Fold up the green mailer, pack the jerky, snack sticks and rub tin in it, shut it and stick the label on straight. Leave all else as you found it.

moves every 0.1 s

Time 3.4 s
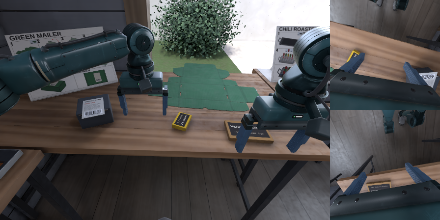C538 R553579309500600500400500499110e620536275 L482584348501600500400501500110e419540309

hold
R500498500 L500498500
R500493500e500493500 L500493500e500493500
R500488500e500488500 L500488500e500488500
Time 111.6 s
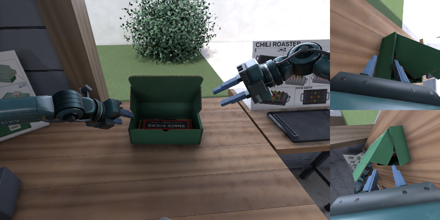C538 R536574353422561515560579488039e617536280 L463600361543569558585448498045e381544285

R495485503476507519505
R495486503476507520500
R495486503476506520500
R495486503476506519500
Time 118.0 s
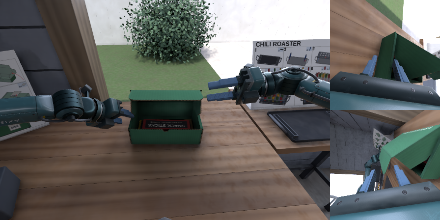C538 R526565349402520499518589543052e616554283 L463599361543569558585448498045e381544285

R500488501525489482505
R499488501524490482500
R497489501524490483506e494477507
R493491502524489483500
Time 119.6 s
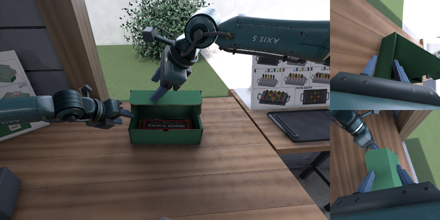C538 R487568353450581530500465594062e583525304 L463600361543569558585448498044e381544285

R500529499
R500527501
R500527503
R500524506
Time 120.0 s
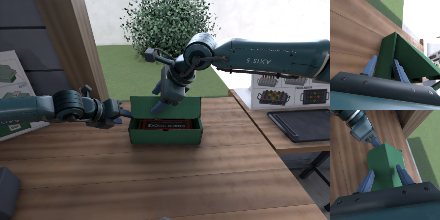C538 R487579352450581530500466594063e584530305 L463600361543569558585448498045e381544285

R500522509
R500518512
R501515513
R501513510
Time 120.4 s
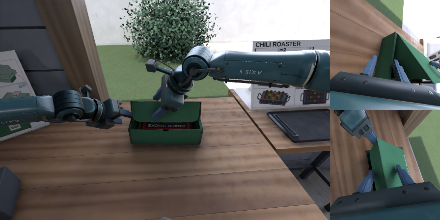C538 R487586356450581529500466594063e583534307 L463600361543569558585448498045e381544285

R501513506
R501513503500501500497
R501515501499501499510
R500515496491501499506
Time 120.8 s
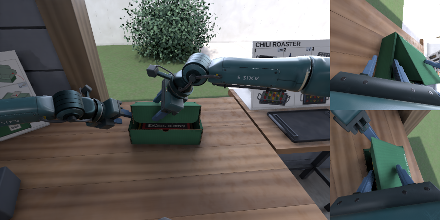C538 R487589357449581530501465594062e583536307 L463600362543569558585448498045e381544285

R500514492485500500500
R500510493487500500500
hold
hold
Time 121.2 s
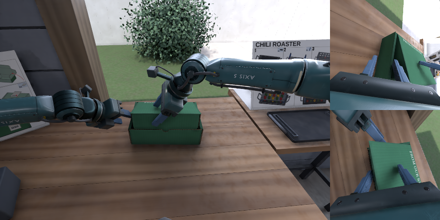C538 R487592354450584520501477597070e581538308 L463600361543569558585448498045e381544285

hold
hold
R500508497492500500507 L487497498501504506500
R500512494487500500511 L475487496504509510500
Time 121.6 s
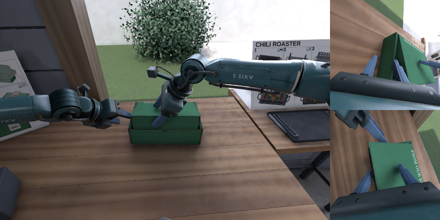C538 R487593353450585515501483599077e581539308 L459599361542570558588452494044e380544284

R500513494486500500500 L477484495510514513500
R500511495488500500500 L487489493513519516497
R500513497490500500500 L493494492515521517500e494491489
R500513498493500500500e493505502 L494495492515521517500e493494489
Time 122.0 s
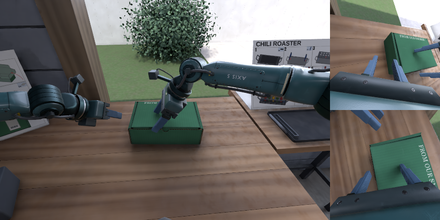C538 R487597352450586502501498600081e578542309 L453593357542568560590477463041e375539277

R500509499496500500500 L494495492515521517500e494495489
R500503499 L494495492515521517500
R501494499 L494496492515521517500
R503484501498500500486 L494496493515521517496
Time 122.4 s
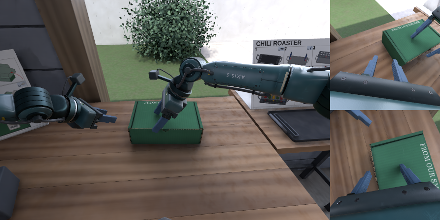C538 R487596351450587501501499600081e578542309 L451591354544566561576510436041e373537272

R513480508 L495496492515521517500
R525484515500500500473 L494495492516521517493
R532490519 L494496492516521517500
R533493520500500500478 L494495492515521517500
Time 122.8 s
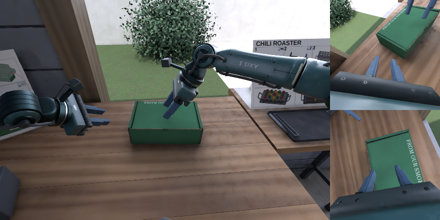C538 R497590358450586501501500600050e582540307 L448589351547563562547542422032e370537267

R532495519 L494496492515521518500
R532494519500500500482 L495495492515521518500
R532495520 L494496492515521517500
R532495520500500500482 L495496493514520516500
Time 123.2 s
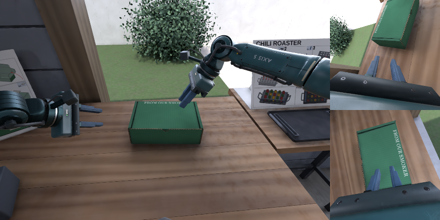C538 R511588367450586500501500600023e585541306 L446587347550561561509566426032e368537261

R532494520 L496498495509513510500
R530494518
R519497511 L500500500
hold
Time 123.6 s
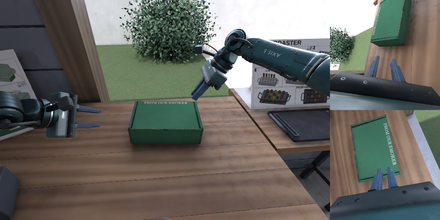C538 R521586373450586500501500600014e585541306 L445587346551561561500571429032e367538259

R500500501
hold
R500500500
B499500501
B497498508
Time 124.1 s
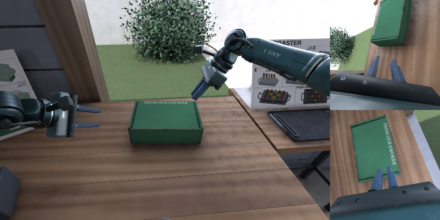C538 R521586373450586500501500600014e585541306 L445587346551561561500570429032e367538259

B494495522
B490492539
B486489553
B484486563
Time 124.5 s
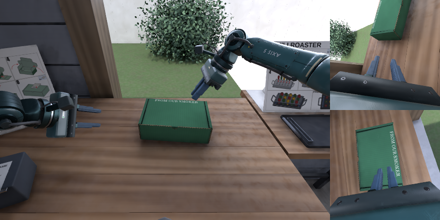C538 R521586373450586500501500600014e584541307 L445587346551561561500570429032e367538255

B482484570
B482483572
B482484570
B484486563
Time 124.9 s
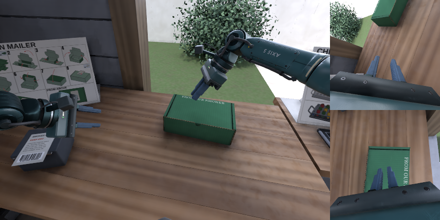C538 R521586373450587500501500600014e585541306 L445587346551561561500571429032e367538259

B486488553
B490491540
B494495525
hold
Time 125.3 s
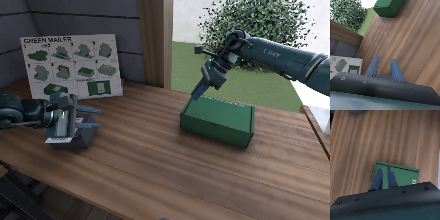C538 R521586373450587501501500600014e585541306 L445587346551561561500571429032e367538259

hold
hold
hold
hold
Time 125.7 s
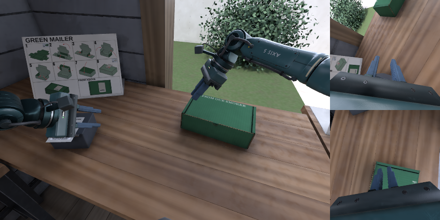C538 R521586373450586501501500600014e585541306 L445587346551561561500570429032e367538259

L482500489500499500500
L463501477500498500500
L453501471500498500500
L454502472500498500500
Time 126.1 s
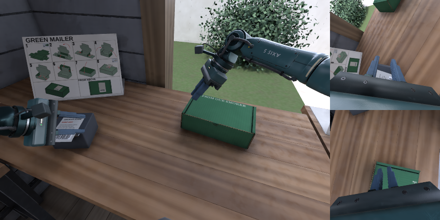C538 R521586373450586501501500600014e586541306 L433587339549561562501571429032e363545243

L455502473500498500500
L458502474500498501500
L473501483
hold
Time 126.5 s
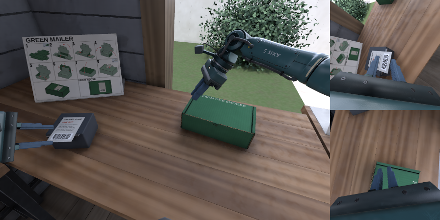C538 R521586373450586501501500600014e586541306 L417587329547561563503571430032e364556224

L499500500500500500500
hold
hold
hold
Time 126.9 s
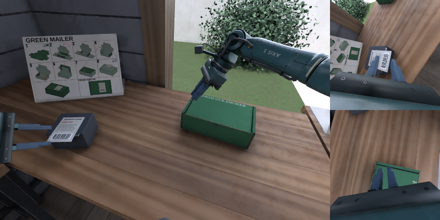C538 R521586373450586501501500600014e585541306 L416587329547561563503571430032e364556223

hold
L500500501
L500500502
hold
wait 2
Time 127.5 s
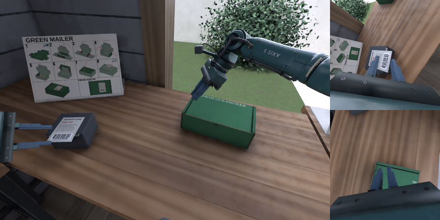C538 R521586373450586501501500600014e585541306 L416587329547561563503571430032e364555224

L500512502
L500523505500501500500
L500526508
L500522510500501500500
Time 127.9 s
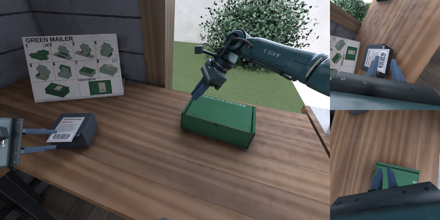C538 R521586373450586501501500600014e585541306 L416593331548561563502571430032e363554226

L500515513
L500507516500500500496
L500498514
L499491510500500500482
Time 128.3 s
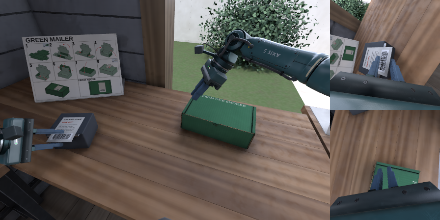C538 R521586373450587501501500600014e585541306 L416598337548561563502571429028e362550234

L499490505
L499493504501500500480
L501497501
L500497499
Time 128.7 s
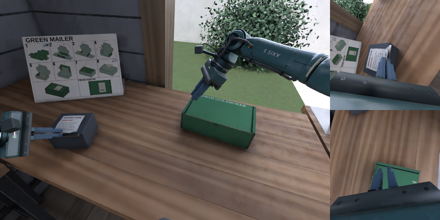C538 R521586373450586501501500600014e585541306 L416594339549560563502572430000e362550234

hold
L500501498
hold
hold
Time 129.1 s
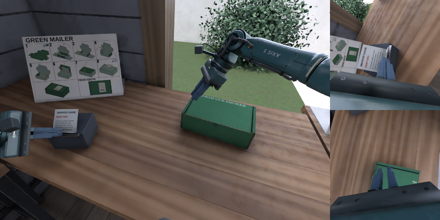C538 R521586373450586501501500600014e585541306 L416594338549561563502571430000e362550234

hold
L500489498501500500500
L500477497503500500500
L500467498505500500500
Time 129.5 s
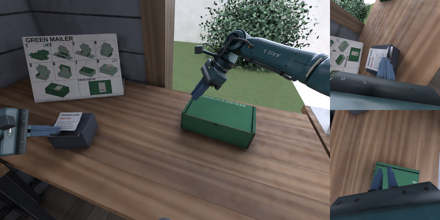C538 R521586373450586500501500600014e585541306 L416590338549559564502573431000e363551232

L500465500504500500500
L500462504
L500462506499500500500
L500475504
